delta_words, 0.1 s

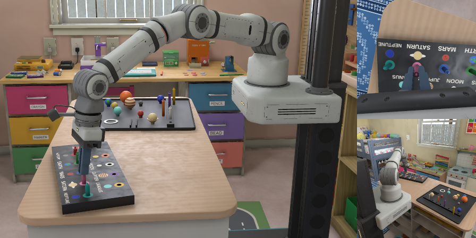R -245 484 1111, -12 99 -7, -46 0 89, 10. Base. Camera 553, 0 30 95, 100 -1 0

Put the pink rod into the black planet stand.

R down 11 close 10 B500500500
